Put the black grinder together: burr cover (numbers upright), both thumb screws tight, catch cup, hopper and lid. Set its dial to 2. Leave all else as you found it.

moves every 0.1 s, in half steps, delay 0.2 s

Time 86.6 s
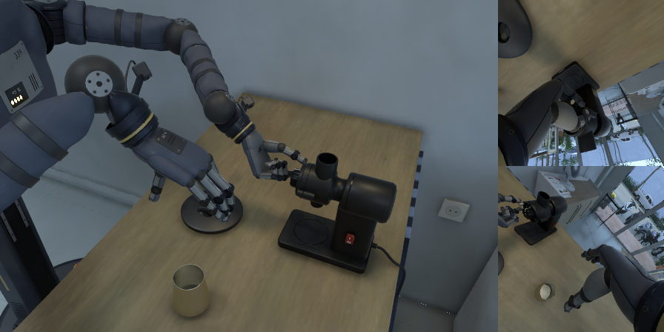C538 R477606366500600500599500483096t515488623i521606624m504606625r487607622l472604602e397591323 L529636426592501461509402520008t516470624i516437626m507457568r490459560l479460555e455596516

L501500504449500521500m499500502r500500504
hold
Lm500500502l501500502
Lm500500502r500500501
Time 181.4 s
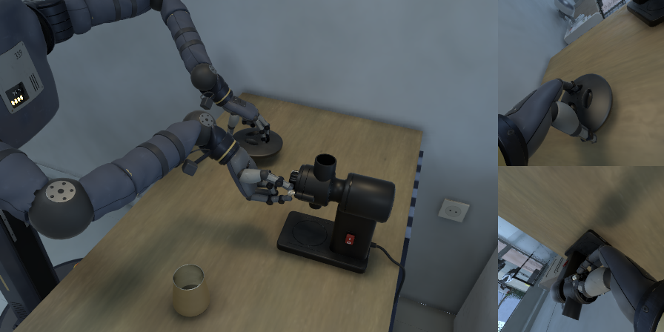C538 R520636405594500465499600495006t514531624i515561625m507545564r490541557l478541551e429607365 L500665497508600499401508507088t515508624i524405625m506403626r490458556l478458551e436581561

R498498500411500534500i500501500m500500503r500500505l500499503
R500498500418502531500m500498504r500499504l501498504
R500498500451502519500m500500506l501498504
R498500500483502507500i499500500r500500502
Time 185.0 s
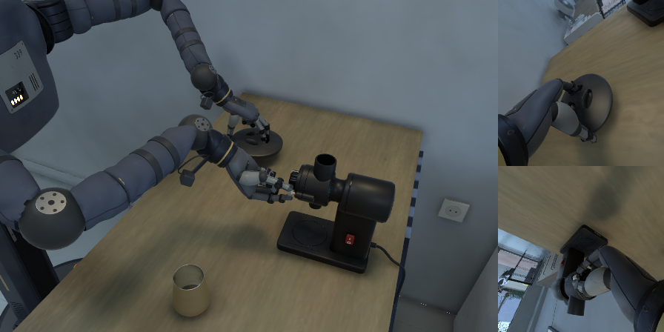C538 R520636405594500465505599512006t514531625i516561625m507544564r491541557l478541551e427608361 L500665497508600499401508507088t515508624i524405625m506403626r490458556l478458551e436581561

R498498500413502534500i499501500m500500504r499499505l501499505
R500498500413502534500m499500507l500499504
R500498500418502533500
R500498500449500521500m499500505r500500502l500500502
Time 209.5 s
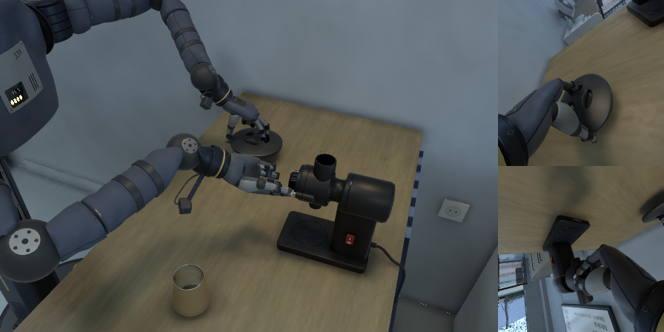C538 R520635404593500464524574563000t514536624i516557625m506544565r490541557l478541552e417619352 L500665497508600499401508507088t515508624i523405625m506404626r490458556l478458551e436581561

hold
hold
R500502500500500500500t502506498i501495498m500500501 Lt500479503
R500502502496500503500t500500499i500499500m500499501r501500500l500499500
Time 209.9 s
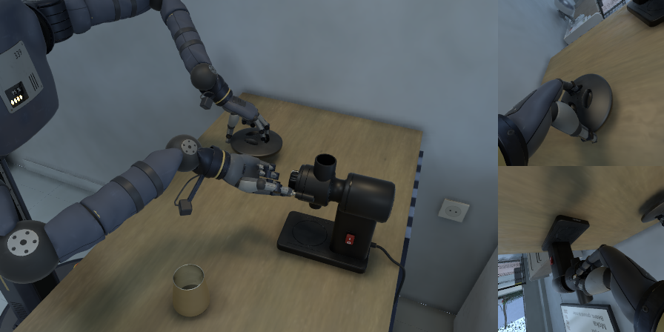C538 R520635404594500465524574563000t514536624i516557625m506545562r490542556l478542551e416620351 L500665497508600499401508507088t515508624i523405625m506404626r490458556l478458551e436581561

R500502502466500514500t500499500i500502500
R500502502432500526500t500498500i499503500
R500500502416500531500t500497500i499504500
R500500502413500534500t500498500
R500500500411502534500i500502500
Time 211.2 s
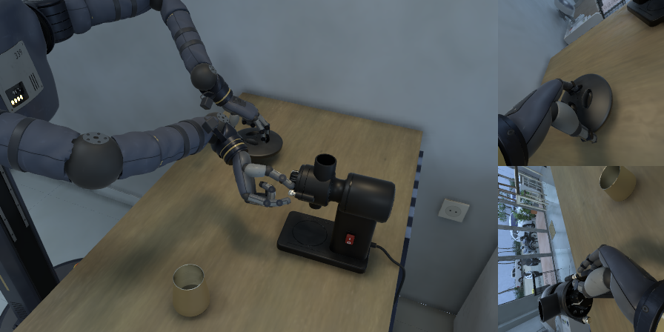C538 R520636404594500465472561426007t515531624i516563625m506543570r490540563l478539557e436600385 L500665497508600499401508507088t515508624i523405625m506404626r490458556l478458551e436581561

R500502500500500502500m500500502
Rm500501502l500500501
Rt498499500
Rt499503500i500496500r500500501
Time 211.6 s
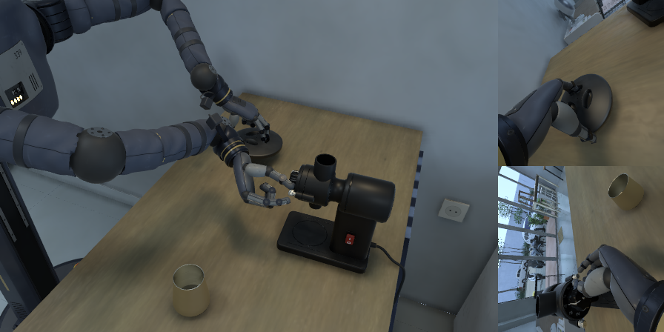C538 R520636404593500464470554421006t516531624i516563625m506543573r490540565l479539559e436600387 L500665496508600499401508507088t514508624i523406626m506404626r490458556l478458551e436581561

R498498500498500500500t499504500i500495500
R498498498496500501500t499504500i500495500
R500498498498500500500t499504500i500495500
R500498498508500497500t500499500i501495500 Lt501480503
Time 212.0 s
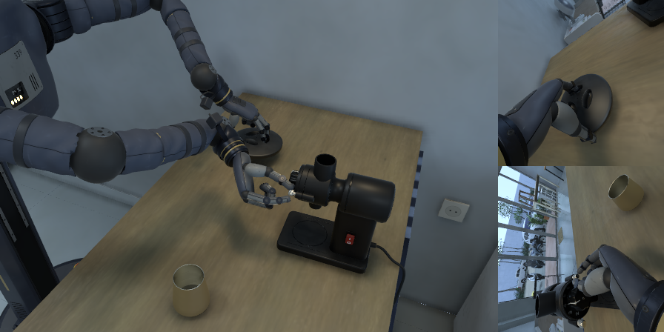C538 R520636404593501464470553421002t515534624i516559626m506544574r490540566l479539559e436600387 L500665497508600499401508507088t513508624i523406626m506404626r490458556l478458551e436581561

R500500498538500485500t500503499i500497499
R500500498570500473500t501507498i501493497m500500498r500500498l500500499
R502500498585500467500t502513496i502490495m500500497r500500497l501500497
R500500498587500466500i502490496m500500497
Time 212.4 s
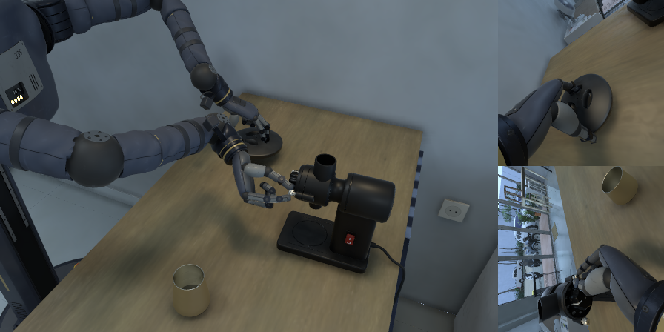C538 R520636404593500464474569432001t515534624i516557626m506544574r490540566l479539559e436600384 L500665497508600499401508507088t514508624i523406626m506404626r490458556l478458551e436581561

R500500500585500467500m500500497r500500497l501501497e472522424
R500502500585500467500m500500497r500500497
R498502498587500466500i501490497m500500497l500500498 Lt502479503m498508500
R498502498587498466500m500500497r500500497l500500498
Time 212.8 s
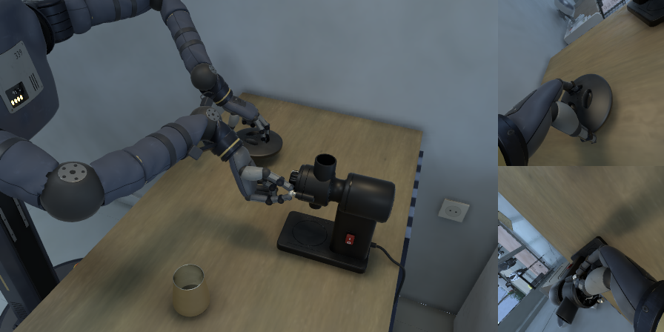C538 R520636405593500464496599489000t514535624i517556625m506544570r490540562l479540556e431604368 L500665497508600499401508507088t514508624i523406626m506404626r490458556l478458551e436581561

R500502498585498467500
R500502500580500470500t504512496m500500497r500501497l500501498
R500502498549500481500
R500504498517498493500
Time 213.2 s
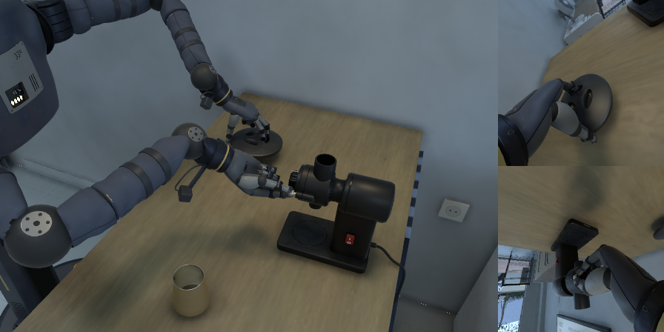C538 R520636405593500464519584551000t514535624i516556625m507544567r490540559l479540554e421614354 L500665497508600499401508507088t515508624i523405625m506404626r490458556l478458551e435581561

Rt504511497m500501498r500501498l500501498
hold
R500504498500500500500t502509497i501492497l500500499
R500502500502500500500t501503499i501498499m500499501r500500501l500500501
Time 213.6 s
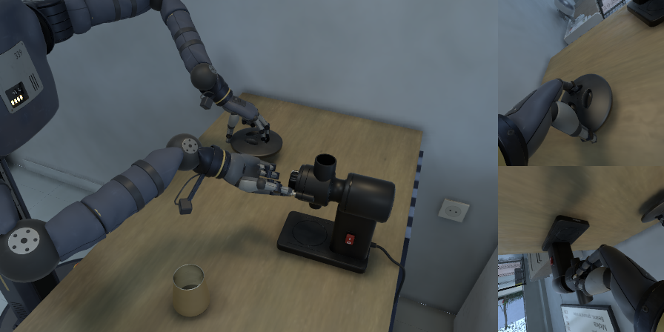C538 R520635405593500464524574563000t514535624i516556625m507545564r490541557l478541551e417619351 L500665497508600499401508507088t515508624i523405625m506404626r490458556l478458551e436581561

R500502500496500501500t500499500i500501500r500499501
R500502500466500512500t500498500i499502500l500500501
R500502502432500526500t500497500i499504500
R503498504417500533500
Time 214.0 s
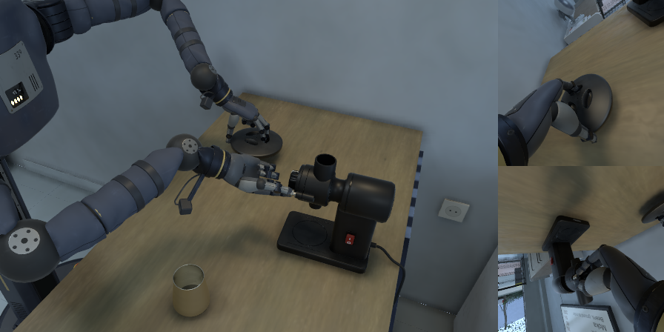C538 R520636404593500464523577560002t514533624i516557625m507544565r490541557l478541552e417619351 L500665497508600499401508507088t515508624i523405625m506404626r490458556l478458551e436581561

R501498504413500534500
R498500502413500534500t501499499
R498500498413502534500t501500500i500502500m500500502r500500502l500500501
R500498498411502534500l501499502
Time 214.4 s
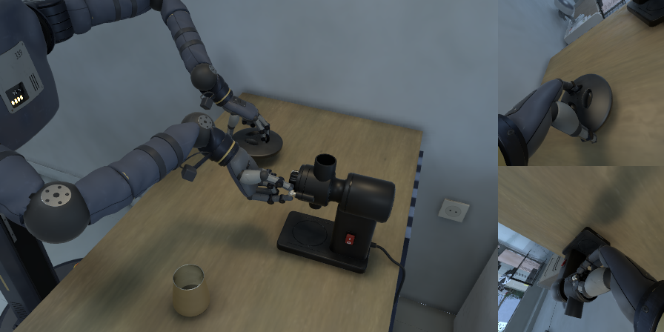C538 R520636405594500465502600503006t514531624i515561625m507544565r490541557l478541552e427608361 L500665497508600499401508507088t515508624i523405625m506404626r490458556l478458551e436581561

R500498500411502534500m500500502l501499502 Lt500480503
R500498502413502534500m500499503r500500502l501499502
R500498500418500533500m500499504l501499503
R498498500449500521500m500499504r500500502l501498503
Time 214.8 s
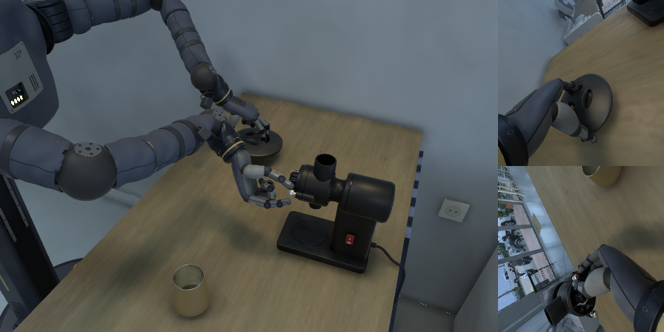C538 R520636404594500465478578441007t515531624i516563625m507544567r490541559l479540554e435601377 L500665497508600499401508507088t515508624i523406625m506404626r490458556l478458551e436581561

Rr500500502
Rm499500502l500500502
Rr500500502
Rt499503500i500496500m500501503r499500504l500501502
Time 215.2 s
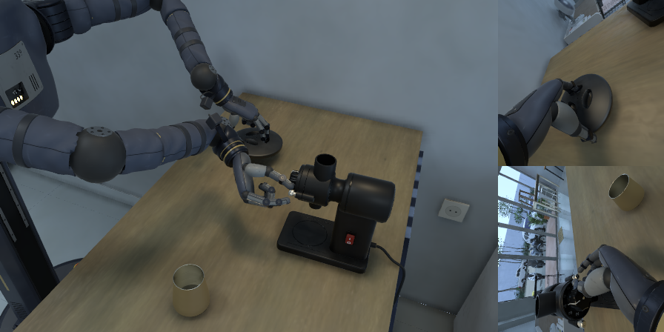C538 R520636404594500465470553421006t516531624i516563625m507543571r491541562l479538557e436600387 L500665496508600499401508507088t514508624i523406625m506404626r490458556l478458551e436581561

R500498500498500500500t499504500i500495500
R500498498496500501500t499504500i500495500r500500502
R500498498t500502500i501495500
R500498498508500497500t500499500i501495500
R500500498540500485500t500503499i500498499
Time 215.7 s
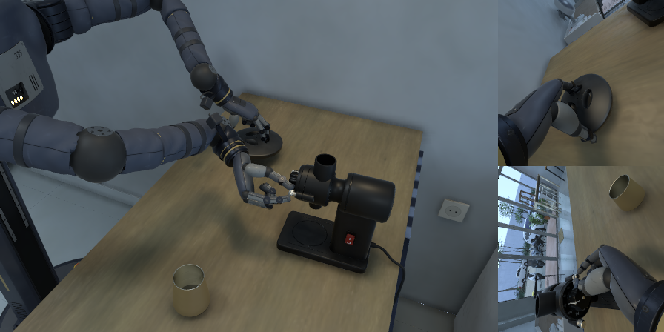C538 R520636404594500465470552420002t515534624i516559626m507544574r490540566l479539559e436600387 L500665497508600499401508507088t514508624i523406625m506404626r490458556l478458551e436581561

R500500498570500473500t501508498i501494498m500500498r500500499l500500499
R500500500584500469500t501512496i501490496m500500497r500500497l500500497
R500500500587500466500t502512496i502489496m500500497
R500502500587500466500t502512496i502489496m500500497r500500497
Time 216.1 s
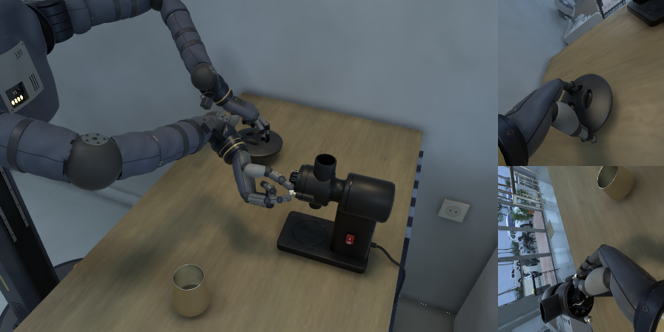C538 R520636404593500465476575438001t514534624i516557626m507544574r490540566l479539559e435600380 L500665497508600499401508507088t514508624i523406625m506404626r490458556l478458551e436581561

R500502500585500467500m500500497r500500497l501501498
R498502498585500467500t503512497m500500497l501501498
R498502498587498466500m500500497r500500497l501501498
R500502500587498466500m500500497l500500498
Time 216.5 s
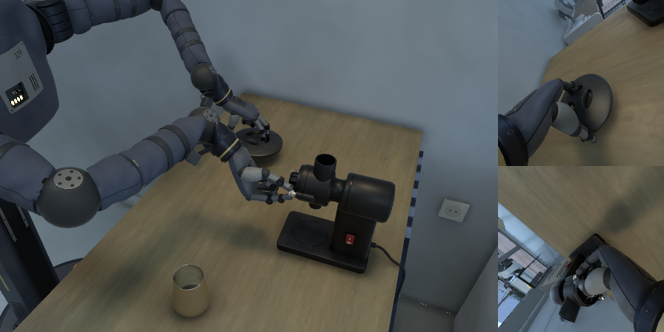C538 R520636404593500464499600497000t514535624i516556625m507544570r490540562l479540556e429606365 L500665497508600499401508507088t514508624i523406625m506404626r490458556l478458551e436581561

R500502500580498470500m500500497r500500497l500500498
R498504498549498481500
R498504498517500493500m500500497r499501498l500501498
R500504500502500498500
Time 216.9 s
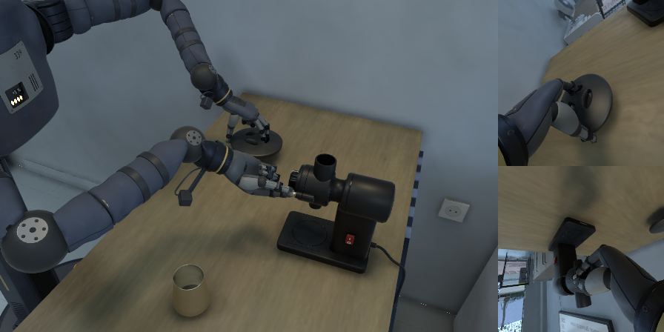C538 R520635405593501464521579557000t514535624i516556625m507544566r491540559l479540553e418618353 L500665497508600499401508507088t514508624i523406625m506404626r490458556l478458551e435581561

hold
Rt504512496m500501499r500501499l500501499
Rt503509497i501492497
R500502500502500500500t501503499i500497499
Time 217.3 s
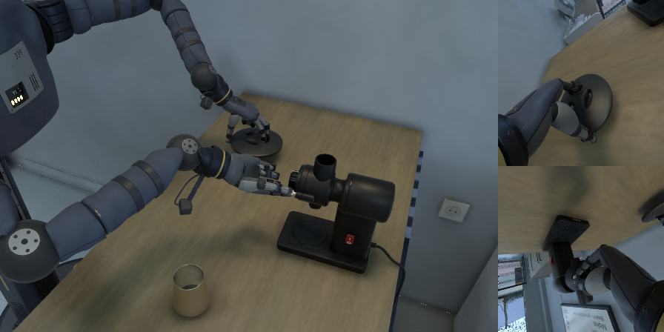C538 R520635405593500464524574563000t514535624i516556625m507544563r490541557l479541551e416620352 L500665497508600499401508507088t514508624i523406625m506404626r490458556l478458551e436581561

R500502500498500502500t500499500i500501500m500499501r500499501l500499501
R500502500466500514500t500498500i500502500
R500500502432500526500t501497500i500504500 Lt499480503i501513501
R501498504416500531500t501497500i500505500
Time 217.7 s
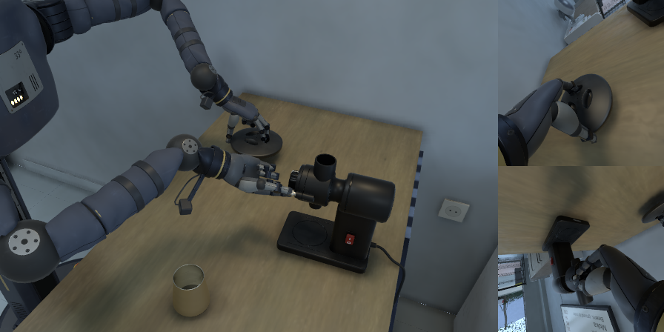C538 R520636404593500464523576560002t513533624i516557625m507544563r490541557l478541551e416619352 L500665497508600499401508507088t514508624i523406625m506404626r490458556l478458551e436581561

R501500504413500534500
R500500500411500534500
R500498498413502534500i499501500m500500504r500500503l500500502
R500498498413502534500t501500500l500500503
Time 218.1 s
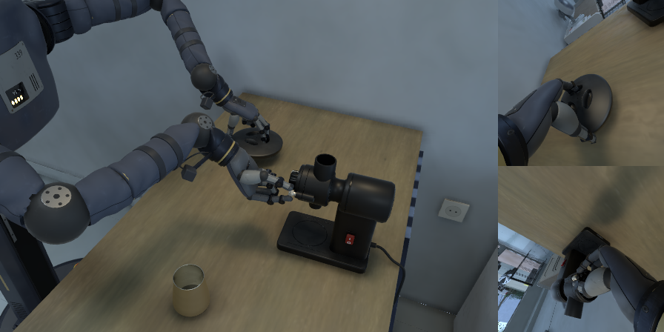C538 R520636405594500465502600503008t514530625i516562625m507544564r490541557l478541552e427608361 L500665497508600499401508507088t513508624i523406626m506404626r490458556l478458551e436581561

R500498500413502534500l501499503
R498498502413502534500t501501500m500498504r500501504l501497504
R498498502418500533500m500498504l501498503 Lt502479503
R500498500449500521500r500501503l501499503
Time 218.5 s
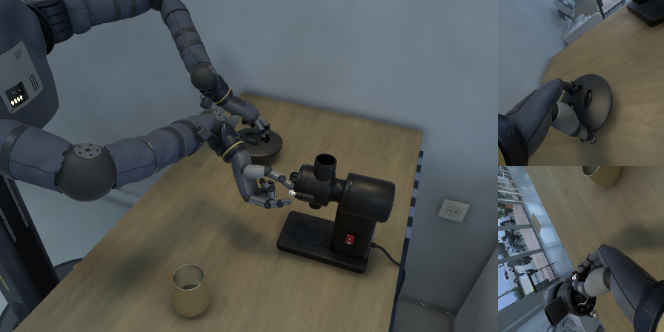C538 R520636404594500465478578442008t515530624i515563625m507544568r490541560l478540555e435601377 L500665497508600499401508507088t513508624i523406626m506404626r490458556l478458551e436581561

R500500498481502507500m499500502r500500502
Rt498499500
Rm500501501r500499501l500501501
R500500502t499504500i501496500m500502503r500499502
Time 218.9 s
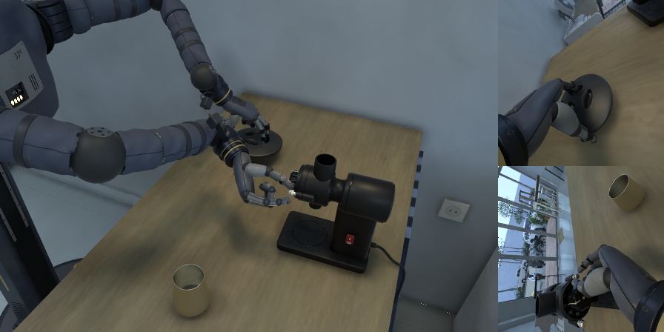C538 R520636404593500464470553421006t516531624i515563625m506542572r490541564l479538559e436600387 L500665497508600499401508507088t514508624i523406626m506404626r490458556l478458551e436581561

R500498502t499505500i500495500
R500498500498500500500t499505500i500495500
R500498498t499500500i500495500
R500498498508500497500t500501500i500499500
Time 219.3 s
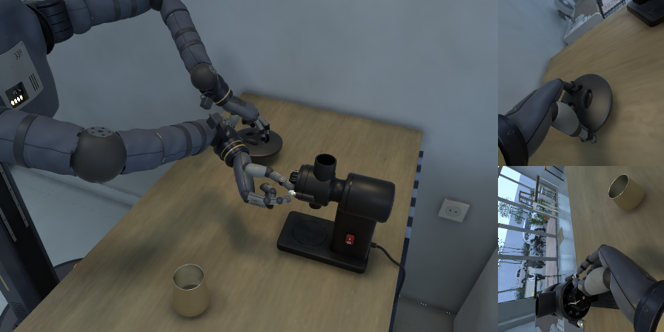C538 R520636404593500464469553421002t515534625i516559626m506544574r490540566l479539559e436600388 L500665497508600499401508507088t514508624i523406626m506404626r490458556l478458551e436581561

R500500498538500485500t501506498i501495498m500500499r500500499
R500500498570500473500t501511497i501491497m500500497r500500497l500500497
R500500498584500469500t502513496i502489496
R498500498587500466500m500500497r500500497
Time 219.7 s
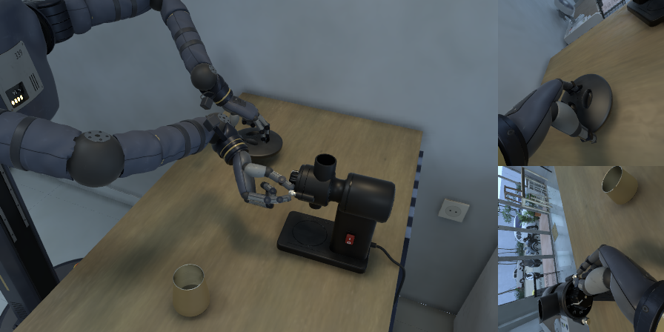C538 R520636404593500464474569432001t515535625i516557625m506544574r490540566l479539559e436600385 L500665497508600499401508507088t514508624i523406626m506404626r490458556l478458551e436581561

R498502498587500466500t502513496m500500497r500500497l501501498
R500502498587500466500m500500497l501501498
R498502498585500467500t503513496m500500497r500500497l501501498
R498502498585498467500t504513496m500500497r500500497l500500498
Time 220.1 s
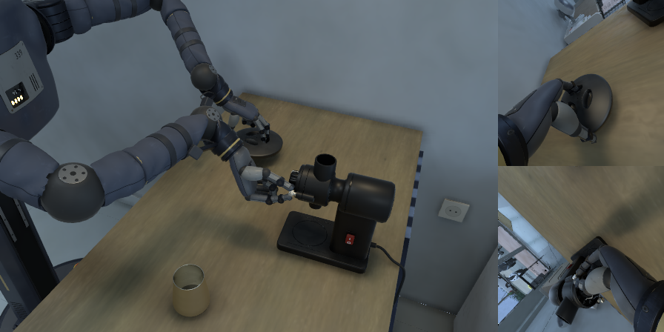C538 R520636405593500464495599490000t514535624i516556625m506544570r490540562l479540556e431605369 L500665497508600499401508507088t514508624i523406626m506404626r490458556l478458551e435581561

R500502498587498466500
R498502498582500467500t505513496m500500497r500501497l500500498
R498504498549500479500
R498504498517498493500m500500497l500501498
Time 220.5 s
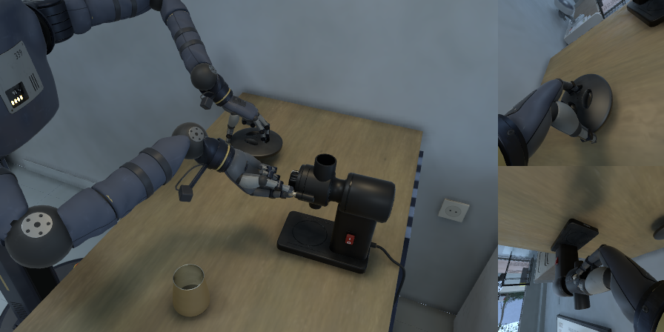C538 R520635405593501464519584551000t513536624i516557625m506544567r491540559l479540553e421615355 L500665497508600499401508507088t514508624i523406626m506404626r490458556l478458551e435581561

Rr499501499
hold
R498504498500500500500t504509497i501492497m500501499
R500504500502500500500t501503499i500497499m500501500r501500500
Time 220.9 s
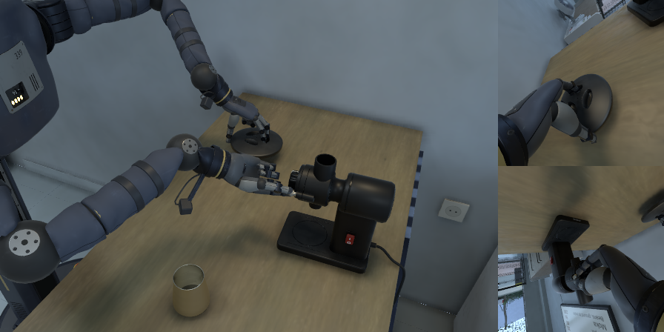C538 R520635405593500465524574563000t514536624i516557625m507544564r490542557l478541551e416620352 L500665497508600499401508507088t514508624i523406626m506404626r490458556l478458551e436581561

R500504500496500501500t500499500i500501500m500500501
R498502502466500512500t500498500i500502500
R500502502432500526500t501498500i500504500
R502500502415500534500t501497500i500504500
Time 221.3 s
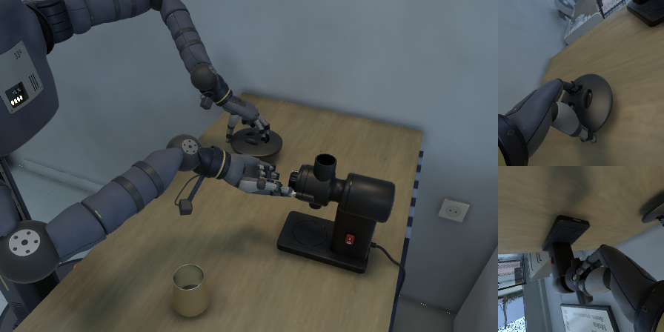C538 R520636404593500464523577560002t513533625i516557625m507545564r491542557l478541551e416620352 L500665497508600499401508507088t514508624i523406626m506404626r490458556l478458551e436581561

R500500502413500534500
R498500502413502534500
R498498500413502536500i499501500m500499503r500498502l500499501
R500498498413502536500t501500500m500498504r499499506l500498505
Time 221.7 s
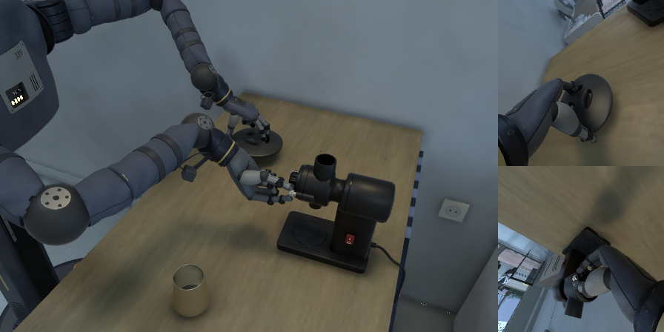C538 R520636405594499465502600503007t514530625i516561625m507545564r491542557l479541551e427609361 L500665497508600499401508507088t514508624i523406626m506404626r490458556l478458551e436581561

R500498498411500534500m500500503
R500498500411500534500m500498504r499500504
R500498500418502531500m500499504r500500502l500500502
R500498500449502519500r500500502
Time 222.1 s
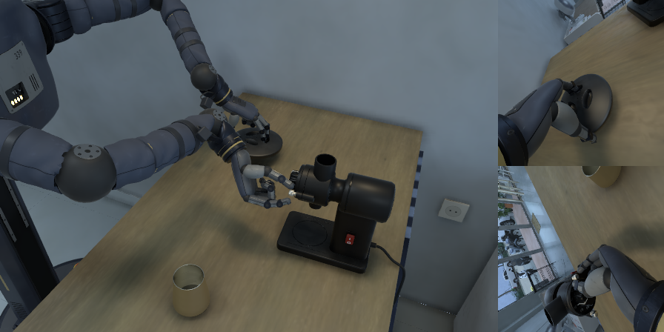C538 R520636404594500465478578441007t514530625i515562625m507543568r490540562l478539556e434602377 L500665497508600499401508507088t514508624i523406626m506404626r490458556l478458551e436581561

Rm500500502r500500502l501500502
Rt499500500m500501502r500500502
Rr500500502l500500502
Rt499500500l500500501
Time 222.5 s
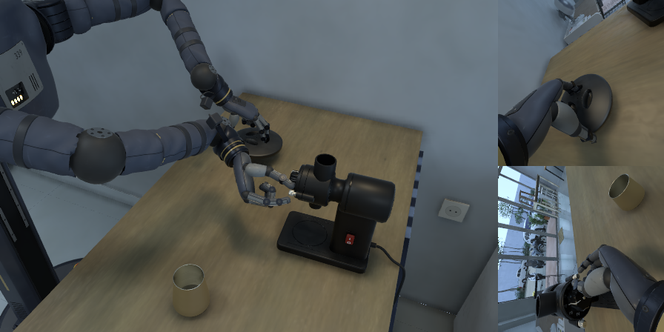C538 R520636404593500464470553421006t516531625i515562625m507542572r490540564l479539558e436601387 L500665497508600499401508507088t514508624i523406626m506404626r490458556l478458551e436581561

Rm499501501l500500501
R498500502498500500500t499505500i501496500
R498498500t499505500
R500498498498500500500t499505500i500496500
R500498498500500500500t500501500i500496500
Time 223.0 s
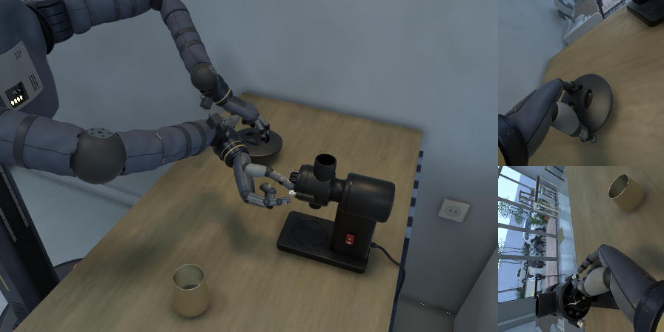C538 R520636404593500464470553421003t516533625i516561625m506543574r490540566l479539559e436601387 L500665497508600499401508507088t514508624i523406626m506404626r490458556l478458551e436581561

R500498498521500492500i500495500
R500500498557500478500t500504499i500498499
R500502498580500470500t501509497i501494497m500500499r500500498l500500499
R500500498586500468500t502514496i502490496m501500497r500500497l501500497
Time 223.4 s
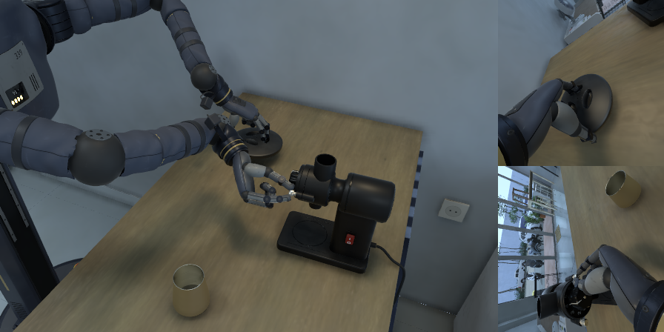C538 R520636404593500464472563427001t515534625i516558626m506543574r490540566l479539559e436601386 L500665497508600499401508507088t514508624i523406626m506404626r490458556l478458551e436581561

R500500498585500467500e474518421
R500502498587500466500m500500497r500500497l501501497
R500502498587500466500m500500497r500500497
R500502498585500467500m500500497l500500498
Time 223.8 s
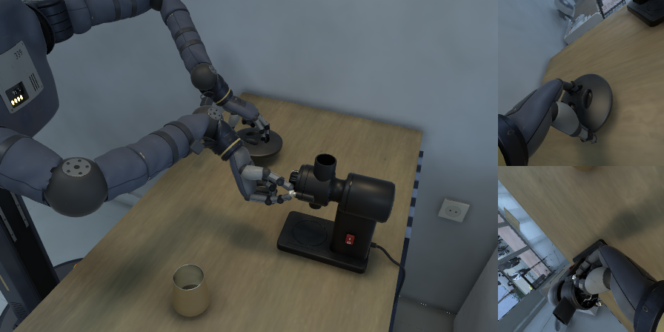C538 R520636405593500464493598481000t513536625i516556625m507543571r490540563l479539557e432604371 L500665497508600499401508507088t514508624i523406626m506404626r490458556l478458551e435581561

R500502498585498467500t504513496m500500497r500500497l500500498
R500504498587498466500
R500504498568498474500t505513496m500500497r500501497l500501498
R500504498532500486500
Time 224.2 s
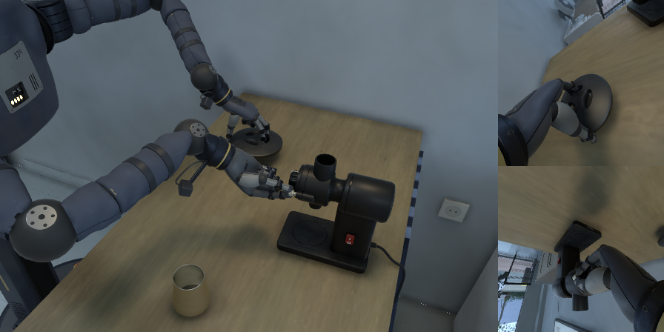C538 R520635405593500464517588544000t513536625i517556625m507544568r490540560l479540554e423613356 L500665497508600499401508507088t514508624i523406626m506404626r490458556l478458551e436581561

Rt507513496m500500497r500501498l500501498
Lt502479503i500513501m497508500
hold
R500504498500498500500t504506498i500496498
